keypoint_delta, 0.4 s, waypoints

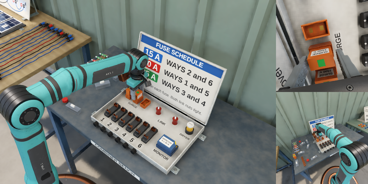R -14 982 988, 0 100 0, -65 0 -76, 56. Camera 1032, -1 70 71, 100 1 0

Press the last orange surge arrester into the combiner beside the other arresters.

R495472503500501500500501500
